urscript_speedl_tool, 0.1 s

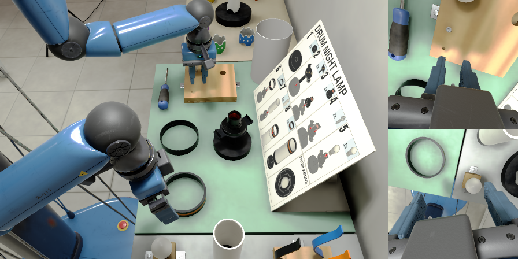R -90 551 283, 16 98 7, 37 0 -93, 94. L -19 667 732, -5 100 4, 99 5 11, 26. Base. Camera 1554, -4 78 62, 100 5 0

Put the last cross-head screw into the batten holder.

speedl(in_tool([0.000, 0.000, 0.000, 0.00, 0.00, 0.00]), a=5) # right
rq_move(0) # right
speedl(in_tool([0.085, -0.012, 0.054, 0.03, 0.10, -1.48]), a=5) # left
rq_move(186) # left
set_base([0.000, 0.000, 0.00])
